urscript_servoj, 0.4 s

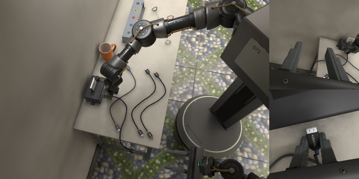R joints 71 32 -92 52 -64 -19 153, 648 -413 33, 18 -18 -97, -71 -71 0, 21. L joints 46 22 -19 117 -71 -37 83, 612 83 373, 68 -66 -33, -69 -73 2, 44. Torso joints 812. Camera 746 110 1203, -19 -37 -91, -85 52 -3
servoj([1.2471, 0.5616, -1.6026, 0.9135, -1.1245, -0.3280, 2.6706]) # right
rq_move(207) # right
servoj([0.8079, 0.3797, -0.3328, 2.0392, -1.2334, -0.6529, 1.4516]) # left
rq_move(153) # left
set_torso([0.812])

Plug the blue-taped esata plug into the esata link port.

servoj([1.2502, 0.5522, -1.6051, 0.8598, -1.1153, -0.3063, 2.6388]) # right
rq_move(255) # right
